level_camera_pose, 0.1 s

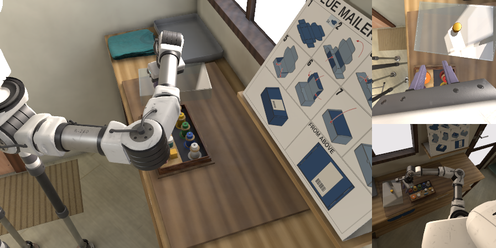R -100 735 926, -19 92 34, 88 0 47, 41. Base. Camera 877, -2 71 70, 100 3 0
R475684481481592534588500547041 B500500500

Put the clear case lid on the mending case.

R477686492489597522589500546041
